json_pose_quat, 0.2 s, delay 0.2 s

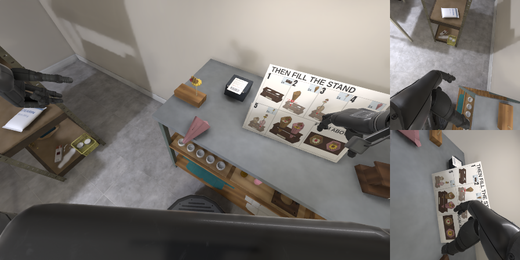R 298 -408 232, -5 -38 -92, 95 26 -16, 88, tips 15 -5 125, 24 99 126, 6 98 125, -10 41 66, -21 39 59. L 368 412 321, 50 -56 -66, -3 -77 64, 96, tips 15 12 123, 23 -104 125, 7 -106 126, -10 -41 66, -21 -39 60. Base. Head 3 57. Camera 58 4 616, 55 3 -84, 6 -100 0
{"right": {"position": [0.298, -0.408, 0.232], "rotation": [0.093, 0.586, 0.787, -0.171], "gripper": 0.088, "thumb": [0.015, -0.005, 0.125], "index": [0.024, 0.099, 0.126], "middle": [0.006, 0.098, 0.125], "ring": [-0.010, 0.041, 0.066], "little": [-0.021, 0.039, 0.059]}, "left": {"position": [0.368, 0.412, 0.321], "rotation": [0.330, 0.908, 0.074, 0.246], "gripper": 0.096, "thumb": [0.015, 0.012, 0.123], "index": [0.023, -0.104, 0.125], "middle": [0.007, -0.106, 0.126], "ring": [-0.010, -0.041, 0.066], "little": [-0.021, -0.039, 0.060]}, "base": [0.000, 0.000, 0.000], "head": [0.057, 0.994]}

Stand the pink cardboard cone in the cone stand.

{"right": {"position": [0.321, -0.367, 0.230], "rotation": [0.081, 0.585, 0.783, -0.194], "thumb": [0.015, -0.004, 0.125], "middle": [0.006, 0.099, 0.125], "ring": [-0.010, 0.041, 0.065]}, "left": {"index": [0.024, -0.106, 0.124], "middle": [0.007, -0.107, 0.126]}, "base": [0.000, 0.000, -0.001], "head": [0.055, 0.994]}
